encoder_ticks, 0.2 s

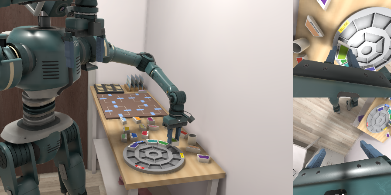R joints 137 33 -97 106 -47 98 -107, 337 -105 503, 0 0 -100, 0 100 0, 110. L joints 45 71 -68 97 -107 70 1, 402 407 69, 0 -1 -100, -42 -91 1, 33. Torso joints 487. Base. Camera 940 -722 683, -50 81 -32, 83 55 7
3609,2428,939,3254,1512,3158,829,110,2557,2851,1272,3147,836,2846,2061,33,487,0,0,2048

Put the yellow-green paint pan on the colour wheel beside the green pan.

3609,2428,939,3254,1512,3158,829,110,2553,2843,1270,3137,832,2842,2060,28,487,0,0,2048
